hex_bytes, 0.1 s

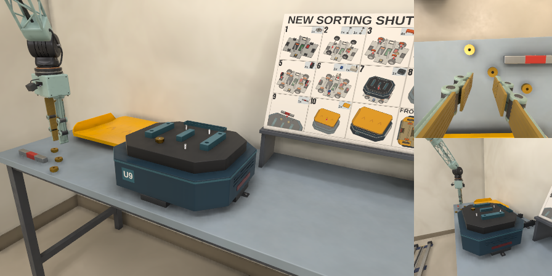R -570 394 1055, 1 100 -2, -79 2 61, 45. Base. Camera 510, 1 34 94, 100 -3 0

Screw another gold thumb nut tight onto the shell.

8108518B97F47EA740BF0800800800
